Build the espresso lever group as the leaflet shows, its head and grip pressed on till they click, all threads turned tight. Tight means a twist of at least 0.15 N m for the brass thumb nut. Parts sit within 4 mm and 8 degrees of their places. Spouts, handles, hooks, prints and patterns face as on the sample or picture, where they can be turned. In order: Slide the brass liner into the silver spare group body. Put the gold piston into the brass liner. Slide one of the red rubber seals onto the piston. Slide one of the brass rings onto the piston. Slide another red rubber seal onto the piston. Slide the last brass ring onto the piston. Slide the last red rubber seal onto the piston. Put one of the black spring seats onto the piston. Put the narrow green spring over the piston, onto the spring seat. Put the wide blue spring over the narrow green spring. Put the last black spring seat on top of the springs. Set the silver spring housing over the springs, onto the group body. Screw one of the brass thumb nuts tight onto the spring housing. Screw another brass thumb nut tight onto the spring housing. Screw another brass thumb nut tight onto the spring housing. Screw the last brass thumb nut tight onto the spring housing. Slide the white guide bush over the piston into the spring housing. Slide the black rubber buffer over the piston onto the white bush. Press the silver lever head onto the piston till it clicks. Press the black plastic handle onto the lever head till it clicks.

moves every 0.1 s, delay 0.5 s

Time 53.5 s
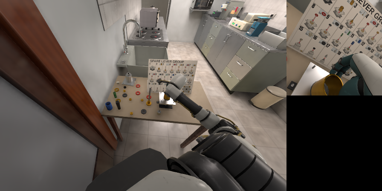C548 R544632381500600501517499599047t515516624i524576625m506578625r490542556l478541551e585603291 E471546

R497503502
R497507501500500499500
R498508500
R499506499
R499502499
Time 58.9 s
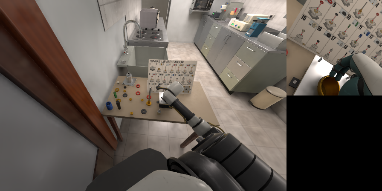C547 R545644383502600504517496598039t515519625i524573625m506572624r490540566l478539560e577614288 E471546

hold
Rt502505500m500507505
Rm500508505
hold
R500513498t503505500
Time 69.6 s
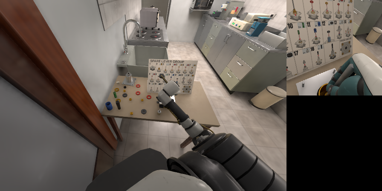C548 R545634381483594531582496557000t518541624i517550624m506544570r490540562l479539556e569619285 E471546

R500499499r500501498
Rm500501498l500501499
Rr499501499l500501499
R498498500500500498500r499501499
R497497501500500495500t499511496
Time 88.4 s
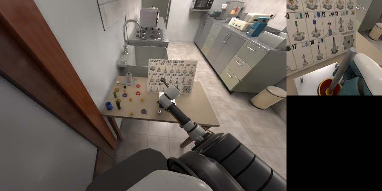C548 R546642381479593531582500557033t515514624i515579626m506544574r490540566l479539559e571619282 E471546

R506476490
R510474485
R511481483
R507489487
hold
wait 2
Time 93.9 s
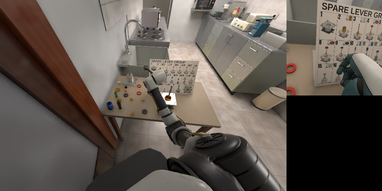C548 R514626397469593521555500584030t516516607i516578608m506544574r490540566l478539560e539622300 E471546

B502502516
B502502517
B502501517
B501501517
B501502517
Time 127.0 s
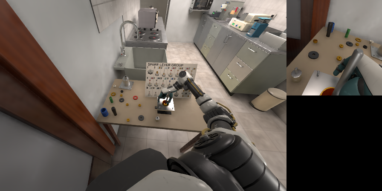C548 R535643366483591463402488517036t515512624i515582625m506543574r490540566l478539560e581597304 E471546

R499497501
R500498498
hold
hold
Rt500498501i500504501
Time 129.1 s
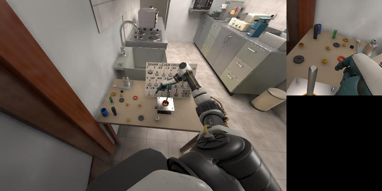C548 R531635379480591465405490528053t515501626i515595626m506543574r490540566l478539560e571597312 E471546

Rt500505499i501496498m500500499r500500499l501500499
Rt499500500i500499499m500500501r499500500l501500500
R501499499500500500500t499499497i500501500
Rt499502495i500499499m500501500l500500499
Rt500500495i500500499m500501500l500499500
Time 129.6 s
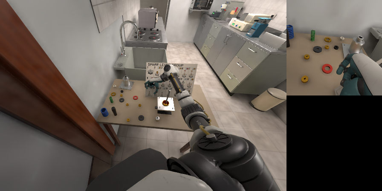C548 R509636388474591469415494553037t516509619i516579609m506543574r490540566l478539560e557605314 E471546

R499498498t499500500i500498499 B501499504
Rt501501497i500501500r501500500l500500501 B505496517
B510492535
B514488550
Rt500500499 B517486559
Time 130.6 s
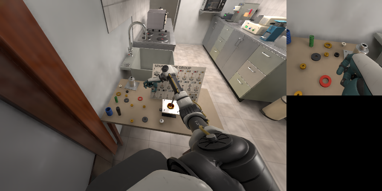C547 R507636389474592470416494554030t516516607i516577607m506544574r490540566l478539560e555605315 E471546

hold
hold
hold
hold
hold
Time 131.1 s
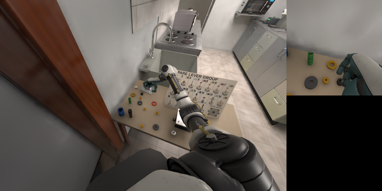C548 R507637388474592470416495554030t516516607i516578607m506544574r491540566l479539560e555605313 E471546

hold
hold
hold
hold
hold
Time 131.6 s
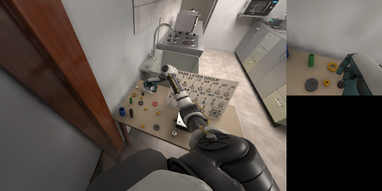C548 R507636389474592470416494554030t516516607i516578607m506544574r491540566l479539560e555605315 E471546

R490505503500504499500
R479512507500508499500
R467520511499511499500
R462524514499513498500
R459526515499515498500
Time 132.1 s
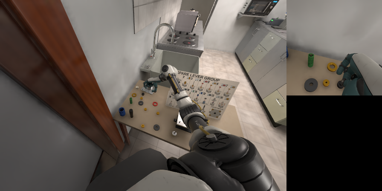C548 R507636389474592470416494554030t516516607i516578607m506544574r491540566l479539560e555605314 E471546

R459526515500515498500
R460525515500515498500
R462524514500514497500
R468520512500512498500
R477513508501509498500
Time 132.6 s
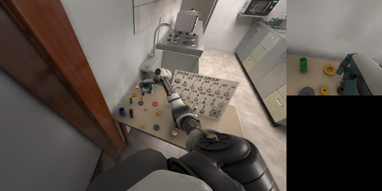C548 R496644393472592472424497565030t516516607i516578607m506544574r491540566l479539560e544609314 E471546

R488506504
R495501500
hold
hold
R500507499
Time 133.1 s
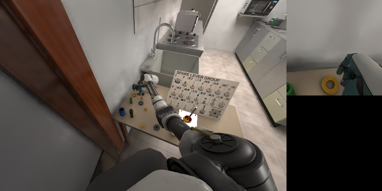C548 R478657401469592477442500581030t516516607i516578607m506544574r491540566l479539560e524610315 E471546

R500515499
R500518499
R500514499500501500500
R500510499
R499507498
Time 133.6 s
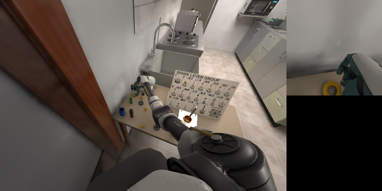C548 R475659403469593480445500584030t516516607i516578607m506544574r491540566l479539560e521609315 E471546

R499503499
hold
hold
hold
R500499498
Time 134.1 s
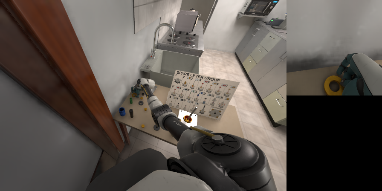C548 R475667403469593479446500584030t516516607i516578607m506544574r491540566l479539560e519608316 E471546

R500500498
hold
Rt499499500
hold
hold
Rt500505500i500495501
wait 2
Rt500500499i500499500
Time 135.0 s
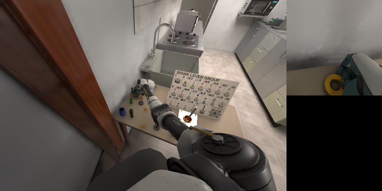C548 R475668403469593480446500584030t516516607i516578607m506544574r491540566l479539560e519607316 E471546

Rt500502499i501497499m500499499r500500499l500500499
R500499498t500505499i501494498m500500497r500500497l501500497
Rt500506499
Ri501493498m500500497r500500497l501501497
Ri500495499m500500497r499500497l501500497
Rt500503500i500497500m500500497
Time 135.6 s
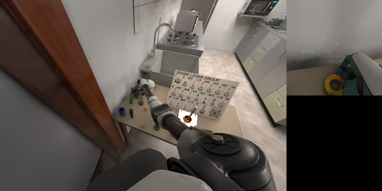C548 R475668403469593480446500584026t517518607i516574608m506544574r491540566l479539560e519607316 E471546

R500494499m500500497r500500497l500500498
R500487499i501496499m500500497r500501498l500501498
R499481499t500502499i500497499
R499479498
R500483498r500501500
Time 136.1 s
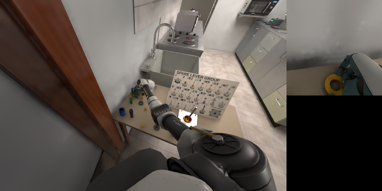C548 R475668403469593479446500584024t517520606i517573607m506544570r490540561l479540556e519608316 E471546

Rt500503499i500496498
R500496499t500504499i501495498m500500499r500501499l500501499
Ri501494498m500501498r499501498
Rt501505499l500501498
R501496498500499500500t501506498i501494498m500501498r500501498
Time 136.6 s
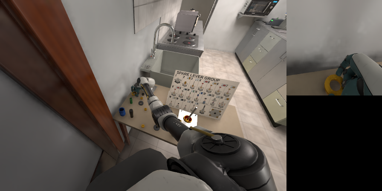C548 R475662403469593480446500584024t516520607i516574608m506544566r490541559l479540553e520609315 E471546

R509490495500497500500
R520483492500495500500t500507498i501493498r500501499
R532475489500493500500m500500499
R538470487500491501500
R540468486500490501500
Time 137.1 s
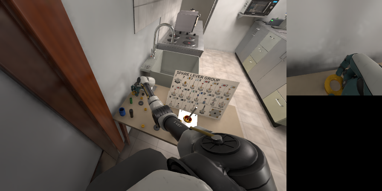C548 R475661403469593479446500584024t517520607i517573607m506545564r490542557l478542552e520609315 E471546

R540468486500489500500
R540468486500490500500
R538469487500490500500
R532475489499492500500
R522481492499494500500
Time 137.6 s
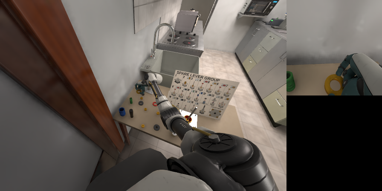C548 R488651399471593477437500578024t516520607i517573607m507545563r490543556l478542551e531611314 E471546

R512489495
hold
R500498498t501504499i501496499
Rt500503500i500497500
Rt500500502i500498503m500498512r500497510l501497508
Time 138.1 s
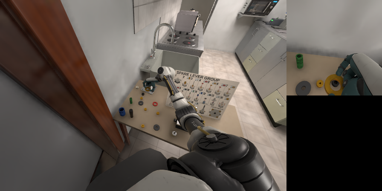C548 R506638393475593472426500567024t516520607i517573607m507545563r490543556l478542551e551608314 E471546

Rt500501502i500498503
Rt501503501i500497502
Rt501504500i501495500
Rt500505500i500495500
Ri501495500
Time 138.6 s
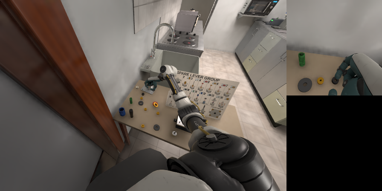C548 R508637392475593471425500566012t517528605i518564605m507545563r490543556l478542551e554606314 E471546

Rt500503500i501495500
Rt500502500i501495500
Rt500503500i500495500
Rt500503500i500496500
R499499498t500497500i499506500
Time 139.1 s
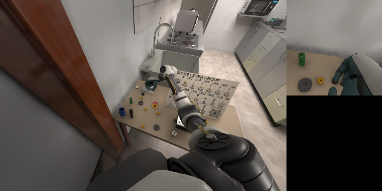C548 R508637392475593471425500566004t517532607i518559608m507543574r490540566l479539559e554606314 E471546

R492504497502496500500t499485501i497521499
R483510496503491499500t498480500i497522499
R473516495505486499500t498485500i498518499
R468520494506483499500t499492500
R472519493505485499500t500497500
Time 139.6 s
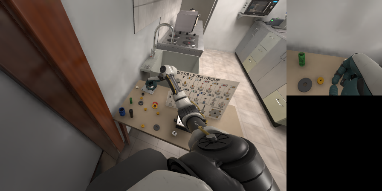C548 R508637392475593471425500566000t517536607i519552608m507543575r490540566l479539559e554606314 E471546

R479513495504489499500
R489506497503494500500
R495501498501497500500
hold
hold
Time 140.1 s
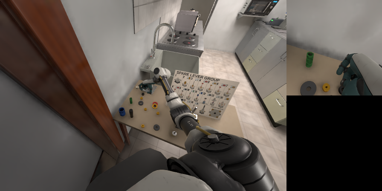C548 R497645390482595473413497549029t515516607i516578607m507543575r490540566l479539559e544608315 E471546

hold
B499501496
B496504484
B492508467
B488512452
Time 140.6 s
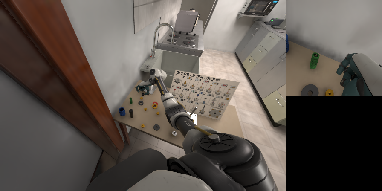C548 R493648390485595474409497542030t516516607i516578607m507543575r490540566l479539559e538609316 E471546

B485514442
B483515437
B484515440
B487513449
B491509462
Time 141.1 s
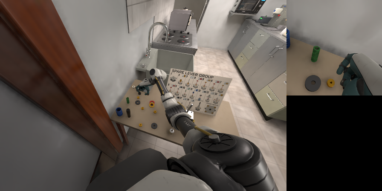C548 R493648389485595474409497542030t516516607i516578607m507543575r490540566l479539559e536609316 E471546

B496505480
hold
hold
hold
hold
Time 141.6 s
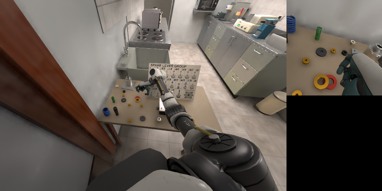C547 R493647390485595475409497542030t516516607i516578607m507543575r490540566l479539559e536609318 E471546

hold
hold
hold
hold
R498499499500499500500
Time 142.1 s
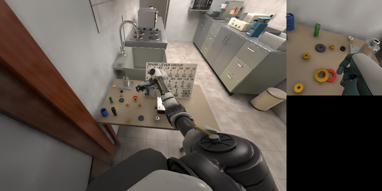C548 R494648390485595474409497542030t516516607i516578607m507543575r490540566l479539559e538608316 E471546

R491504497502495500500
R482511495504491499500
R472518494505486499500
R468520493506484499500
R472517494505485499500
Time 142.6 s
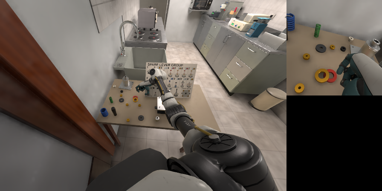C548 R494648390485595474409497542030t516516607i516578607m507543575r490540566l479539559e538609316 E471546

R479513495504489499500
R489506497503494500500
R496501497
hold
hold
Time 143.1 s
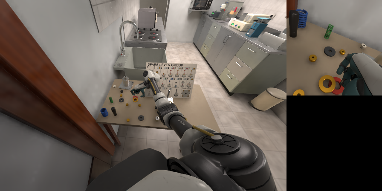C548 R483656388490597478403496524030t516516607i516578607m507543575r490540566l479539559e528608317 E471546

hold
R500506498501500500500
R501514496502500499500
R501517496
R500514498
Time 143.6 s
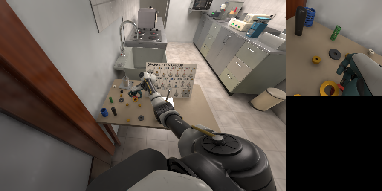C548 R479659387492598481401495516030t516516607i516578607m507543575r490540566l479539559e522606318 E471546

R499510500
R499507500
R499503500
hold
hold
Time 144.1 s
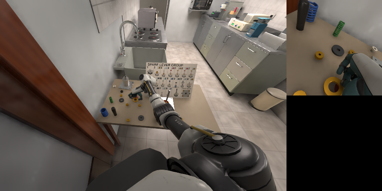C548 R480664387493598482401496516030t516516607i516578607m507543575r490540566l479539559e522607317 E471546

hold
Rt501505499i501495500
hold
Ri500495500
Rt500504500i500495500
Rt500501500i500498500m500500499
Rt500503499i501497498m500500497r500500498l500501498
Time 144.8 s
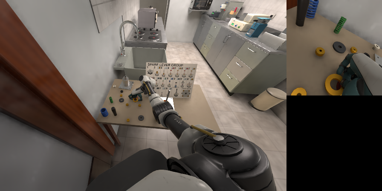C548 R479667387493598482401496516030t516516607i516578607m507543575r490540566l479539559e521606318 E471546

Rt500505499i501495498r500500497l501500497
Rm500500497l501500497
Rt500506499i500494499m500500497r500500497l501500497
Ri501493499m500500497r500500497
R500494499t501507498m500500497l500500498
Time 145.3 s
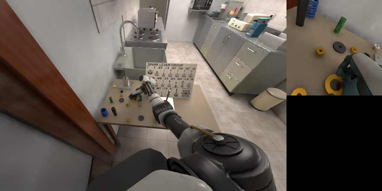C548 R479667387493598482401496516023t516520607i516573608m507543574r490540566l479539559e521606318 E471546

R500486499m500500497r500500497l500500498
R500480499
R500479498m500500497r500501497l500501498
R500484498
R500490499
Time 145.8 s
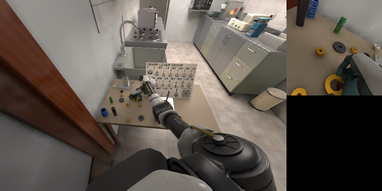C548 R479667387493598482401496516023t516520607i517573607m507543569r490540562l479539555e521606318 E471546

Rm500501498r500501499l500501499
hold
hold
R510488497m500501499r499501499l500501499
R522478496499500500500
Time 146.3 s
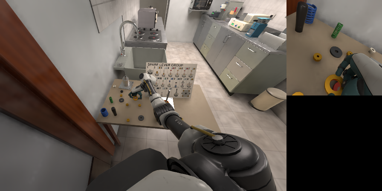C548 R479660387493598483401496516023t517520607i517573608m507543565r490541558l479540552e522607317 E471546

R534469495498500500500
R538464495497500500500
R541461494496500500500
R541461494496500500500
R542461494497500500500
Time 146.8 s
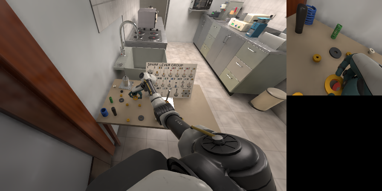C548 R480659387493598482401496516023t517520607i517573608m507545563r490542557l478541551e524607317 E471546

R542461494497500500500
R542461494496500500500
R541461494496500500500
R542460495497500500500
R542460494497500499500
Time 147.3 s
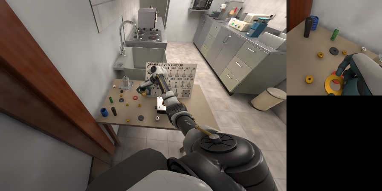C548 R499642385493597478401497516024t517520607i517573608m507545563r490542556l478542551e541607317 E471546

R542461492496500500500
R540465488496500500500
R535476478495500500500
R526488467495500499500
R514499465495500499500
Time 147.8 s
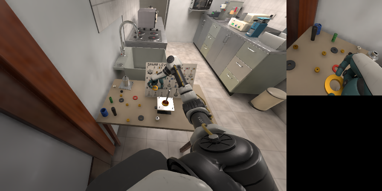C548 R520624382493596473401498516024t517520607i517573608m507545563r490542556l478542551e560598318 E471546

R504505471496500500500
R499505483
hold
hold
hold
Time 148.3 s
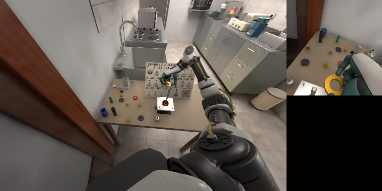C548 R538610374494594466401499517024t517520607i517573608m507545563r490542556l478542551e580585313 E471546

hold
R500507498
R500517498
R500530498
R500540499
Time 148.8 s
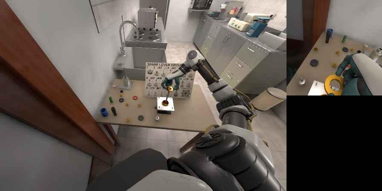C548 R539612366494593463401500517024t517520607i517573608m507545563r490542556l478542551e589581308 E471546

R499548499
R499550499
R499546499
R500538499
R500527499
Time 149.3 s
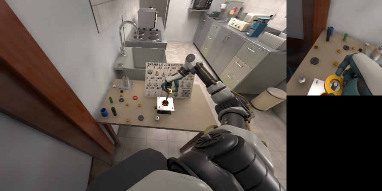C548 R539619366494593463401500516024t517520607i517573608m507545563r490542556l478542551e588584307 E471546

R500518499
R499509499
hold
hold
hold
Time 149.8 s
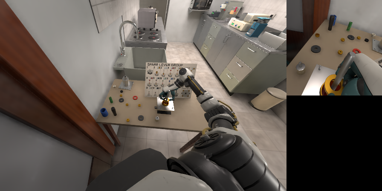C548 R539642366493592463401500517024t517520607i517573608m507545563r490542556l478542551e581596305 E471546

hold
R499498499
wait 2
Rt500503500i500496499
Rt500499500i500499500
Rt500498500i500502500
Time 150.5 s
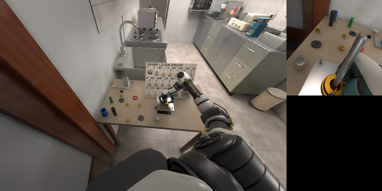C548 R539648366494593463401500517024t517520607i517573608m507545563r490542556l478542551e578599305 E471546

Rt498496500i500505500
Rt499496500i499506500m500499503r500499502l500499501
Rm500499506r501497503l501498505
Rr500499506
Rm500499505
R499498498l500500502
Rr500500501
